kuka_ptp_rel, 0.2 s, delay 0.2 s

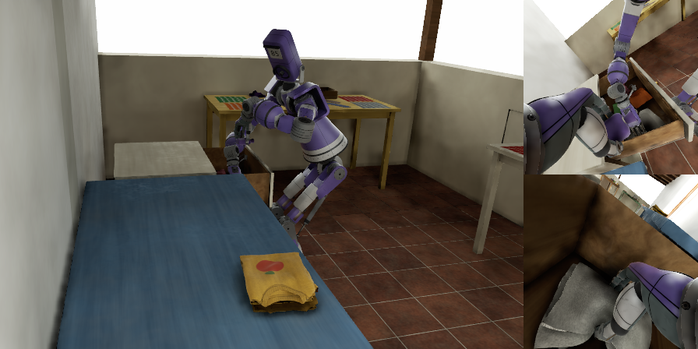R joints 67 31 -78 96 64 -46 -36, 364 17 638, -1 0 -100, -1 100 0, 76, tips 15 1 124, 21 92 125, 4 93 126, -13 93 121. L joints 90 71 -52 132 103 -69 -23, 369 152 963, 0 0 -100, -17 98 0, 45, tips 16 -17 124, 21 -78 126, 4 -78 124, -12 -77 122. Torso joints 378. Base. Camera 897 2338 1560, -26 -91 -32, -96 26 5

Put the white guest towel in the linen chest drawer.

R: PTP_REL {A1 0.45, A2 0.87, A3 0.53, A4 2.50, A5 -0.72, A6 -0.96, A7 1.55}
R: GRIP(75.9)
L: GRIP(30.6)
L: SET_thumb({thumb_x -1.2, thumb_y 0.1, thumb_z 0.0})
